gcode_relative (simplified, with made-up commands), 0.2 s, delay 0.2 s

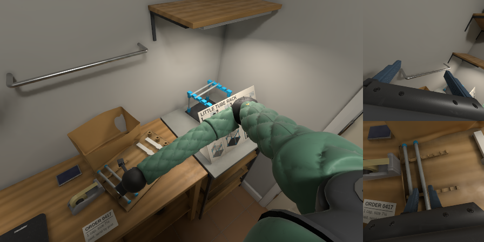R 551 81 61, 46 27 -84, 51 -86 0, 25. L 620 333 679, 91 -40 -7, -39 -92 6, 110. Base. Head -22 45. Camera 136 -25 812, 65 -27 -71, -37 -93 1

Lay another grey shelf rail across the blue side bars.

T1 G91 G1 X19.5 Y11.0 Z-10.4 A0.0 B0.1 C0.1 S24.5
